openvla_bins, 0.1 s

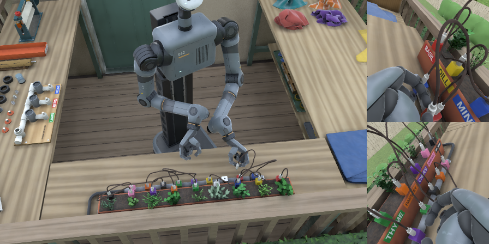R 49 171 1498, 42 91 -4, -90 42 10, 8, tips 18 29 108, 25 64 109, 6 44 75, -13 40 66. L 259 215 1514, -18 98 -11, -98 -19 -9, 0, tips 17 -35 108, 25 -57 109, 6 -45 63, -14 -43 56. Base. Camera 1412, -3 -61 -80

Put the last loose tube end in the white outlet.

117 129 127 128 128 128 21 128 128 128 128 128 128 128 128 128 128 128 128 117 129 127 128 128 128 0 128 128 128 128 128 128 128 128 128 128 128 128 128 128 128
